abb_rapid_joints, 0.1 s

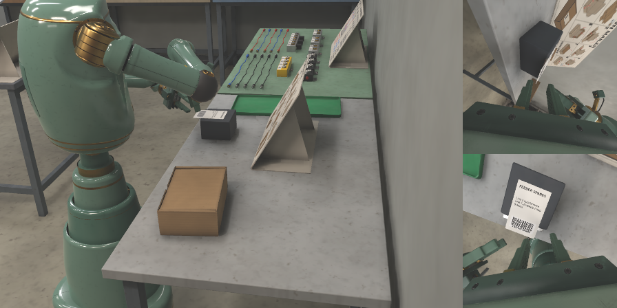R joints 67 13 -84 109 95 -121 130, 374 10 127, 16 2 -99, 6 -100 -1, 40. L joints -6 32 -16 108 116 -55 36, 372 115 92, 34 -91 -23, 28 -14 95, 28. Torso joints 369. Base. Camera -37 -1680 805, 27 85 -45, 95 -32 -4
T_ROB_R: MoveAbsJ [66.7,12.5,-83.5,109.3,95.4,-121.4,130.2], vmax, fine, tool0;
T_ROB_R: g_MoveTo 40.3;
T_ROB_L: MoveAbsJ [-5.6,32.4,-15.5,108.4,115.9,-55.4,35.6], vmax, fine, tool0;
T_ROB_L: g_MoveTo 28.5;
Set_torso [368.8];
Set_base [0.0,0.0,0.0];

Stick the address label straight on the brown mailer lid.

T_ROB_R: MoveAbsJ [66.7,12.5,-83.5,109.3,95.4,-121.3,130.2], vmax, fine, tool0;
T_ROB_L: MoveAbsJ [-4.7,32.1,-15.9,107.6,115.8,-55.5,35.6], vmax, fine, tool0;
Set_base [0.0,0.3,0.0];
